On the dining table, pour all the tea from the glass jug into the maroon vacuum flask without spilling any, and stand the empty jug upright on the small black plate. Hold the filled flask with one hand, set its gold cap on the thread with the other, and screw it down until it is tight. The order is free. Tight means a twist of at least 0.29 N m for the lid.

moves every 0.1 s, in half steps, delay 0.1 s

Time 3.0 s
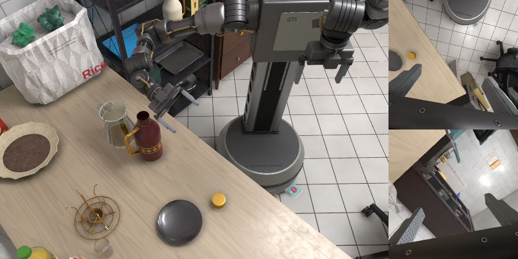C554 R483710415563505423573463557110e449712533 L585667415500600500600500501110e637594467

R401536542480566510500e569550610
R393534556486568512500e573538608
R391528570492566514500e575526605
R394526584497564515500e575516598
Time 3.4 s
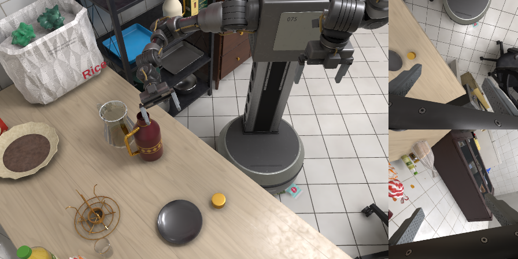C554 R461717426521499402595475520110e464720556 L585667415500600500600500501110e637594467

R399520593501560516500e575506591
R406516600504556515500e576498583
R418510601505552513500e571492573
R428506601508548513500e567488565
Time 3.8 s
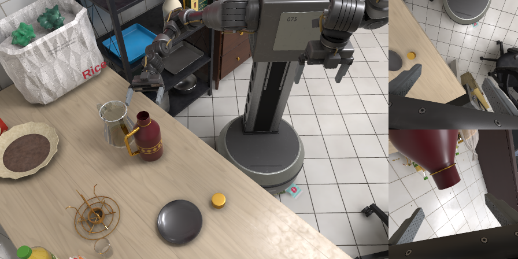C554 R441720447480501402597486480110e479719574 L585667415500600500600500501110e637594467

R437502598508544513500e561486556
R448500590509538511500e553486546
R459498579509532509500e545486537
R468496566507526507500e538488530
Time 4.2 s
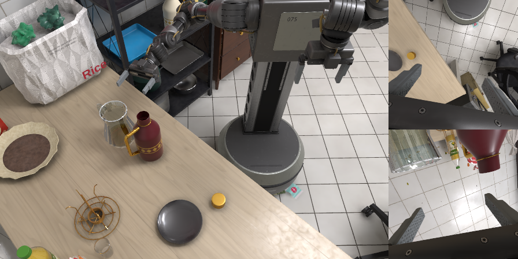C554 R429720468451505413587497451110e491716584 L585667415500600500600500501110e637594467

R477498550505520506500e529490521
R486498534502514504500
R493498520
R497498508500502500500
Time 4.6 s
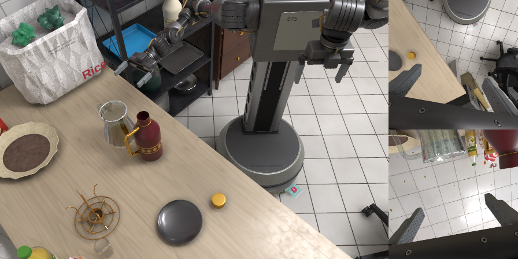C554 R426720474444505417583500444110e496715587 L585667415500600500600500501110e637594467

hold
hold
hold
R498530496e518544486
R496560492e539586466
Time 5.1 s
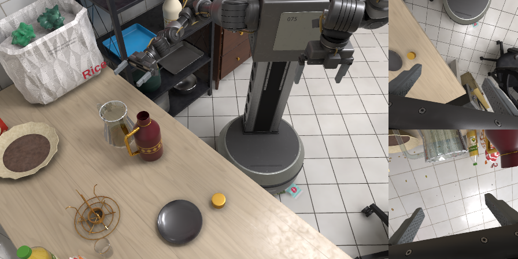C554 R426722474444505418583500444110e497717586 L585667415500600500600500501110e637594467

R494584491e547598455
R494594488502500501500
R494592488
R494582491
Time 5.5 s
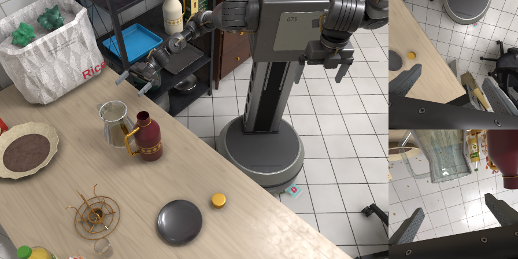C554 R425738472444505418583500444110e504734578 L585667415500600500600500501110e637594467

R496568492
R496550495
R500528497
R500510500
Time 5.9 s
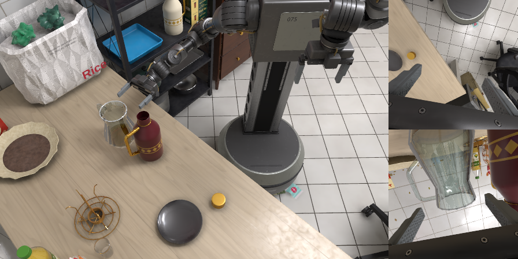C554 R424751471444505418583501444110e506739574 L585667415500600500600500501110e637594467

hold
hold
hold
R485502480
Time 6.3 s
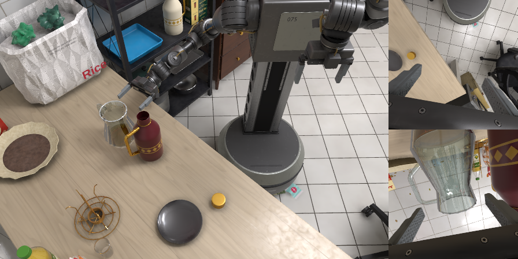C554 R424751471444505418583501443110e506739574 L585667415500600500600500501110e637594467

R470506459
R459510441
R455512436
R457510437498502499500
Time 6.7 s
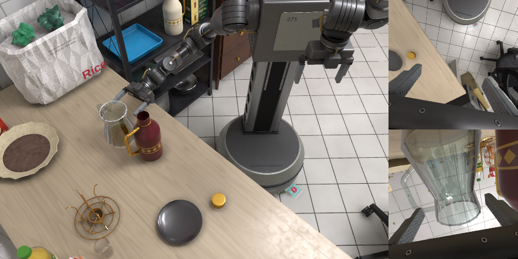C554 R416753460444505417583501444110e497743564 L585667415500600500600500501110e637594467

R461506445
R471504455
R477502467
R488502482
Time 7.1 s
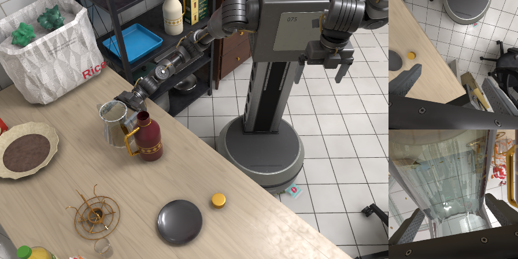C554 R409754450443505418582500443110e490746555 L585667415500600500600500501110e637594467

R496500495
hold
R502498501500500500460
R500500500500500500460
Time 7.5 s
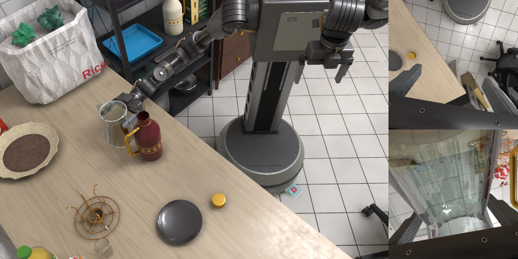C554 R409754449443505418582500443110e490746554 L585667415500600500600500501110e637594467

R500500500500500500460
R500500500
R499500502502500501460
R499500502500500500490
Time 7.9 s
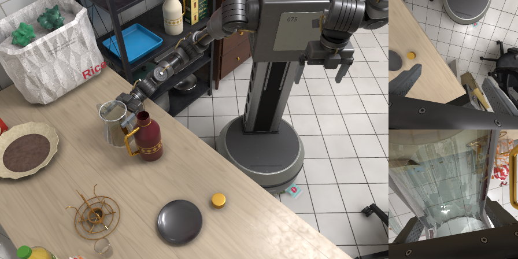C554 R409755449443505418582500443094e490746554 L585667415500600500600500501110e637594467

R499500502500500500490
R499500502500500500490
hold
hold
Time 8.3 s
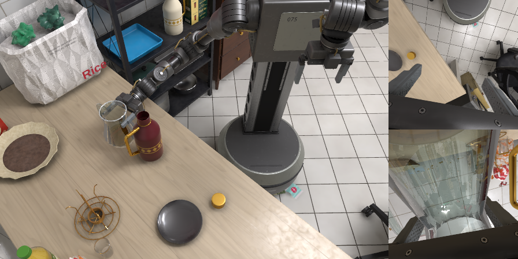C554 R409755449443505418582500443094e490746554 L585667415500600500600500501110e637594467

hold
hold
R500478500
R500456500502500501500
